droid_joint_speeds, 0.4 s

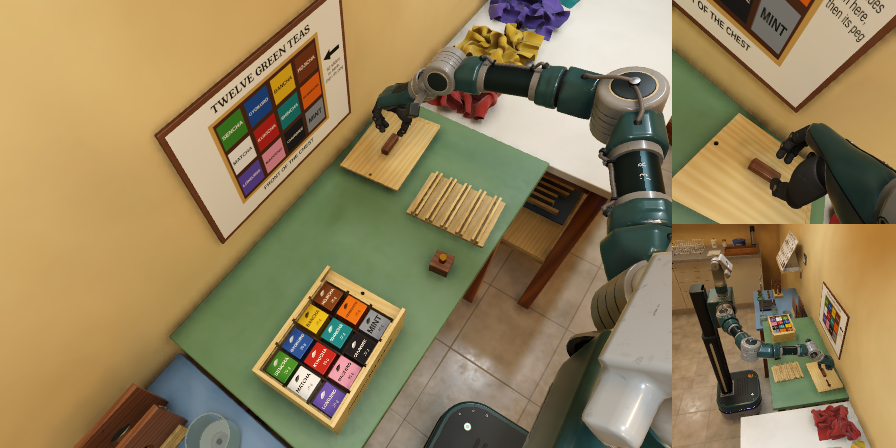R joints 97 72 -108 75 96 -41 -1, 605 -474 76, 0 1 -100, 100 4 0, 28, tips 15 25 124, 23 68 125, 6 68 125, -10 40 66, -21 39 60. Torso joints 626. Base. Camera 220 189 887, 36 -39 -85, -82 -57 -9

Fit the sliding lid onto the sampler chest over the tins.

[-0.04, -0.01, 0.00, -0.02, 0.00, 0.05, 0.00, 0.71, 0.000, 0.000, 0.000, 0.000, 0.000, 0.000, 0.000, 0.000, 0.000, 0.000, 0.000, 0.000, 0.000, 0.000, 0.000, 0.000, 0.000, 0.000, 0.000]
